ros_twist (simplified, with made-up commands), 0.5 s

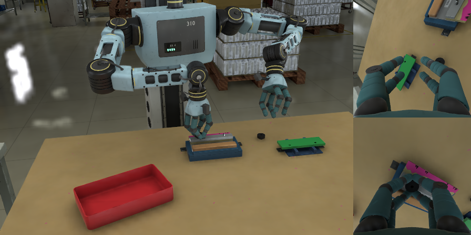R 408 -53 842, -1 1 -100, -31 95 1, 0, tips 19 -5 130, 19 8 131, -19 5 130, -19 -7 131. L 464 212 897, 55 -30 -78, -83 -24 -50, 33, tips 19 24 131, 19 -24 131, -19 -24 131, -19 24 131. Base. Camera 1438 -458 1412, -87 28 -42, 32 94 -5

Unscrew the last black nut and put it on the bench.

right_twist: {linear: {x: 0.000, y: 0.000, z: 0.001}, angular: {x: 0.01, y: -0.01, z: 2.07}}
right_gripper: {position: 0.000}
right_thumb: {thumb_x: 0.000, thumb_y: 0.000, thumb_z: 0.000}
right_index: {index_x: 0.000, index_y: 0.000, index_z: 0.000}
right_middle: {middle_x: 0.000, middle_y: 0.000, middle_z: 0.000}
right_ring: {ring_x: 0.000, ring_y: 0.000, ring_z: 0.000}
left_twist: {linear: {x: 0.000, y: 0.000, z: 0.000}, angular: {x: 0.00, y: 0.00, z: 0.00}}
left_gripper: {position: 0.032}
left_thumb: {thumb_x: 0.000, thumb_y: 0.000, thumb_z: 0.000}
left_index: {index_x: 0.000, index_y: 0.000, index_z: 0.000}
left_middle: {middle_x: 0.000, middle_y: 0.000, middle_z: 0.000}
left_ring: {ring_x: 0.000, ring_y: 0.000, ring_z: 0.000}
cmd_vel: {linear: {x: 0.000, y: 0.000}, angular: {z: 0.000}}
